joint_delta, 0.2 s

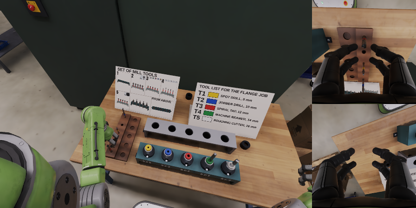R joints 52 -9 74 44 126 141 0, 353 -543 240, 0 1 -100, 29 96 0, 40, tips 19 -28 147, 18 28 147, -18 28 146, -18 -28 146. L joints 25 -32 64 66 42 -121 -74, 388 337 118, 0 -1 -100, 0 100 -1, 28, tips 19 22 147, 18 -22 147, -18 -22 147, -18 22 147. Torso joints 844. Base. Camera 106 16 884, 60 13 -79, 21 -98 0

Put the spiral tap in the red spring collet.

R500500500500500500500501t500499499i500500500m500500500 L500502491501489512493499t500501500i500499500m500499500r500500500 B500500500
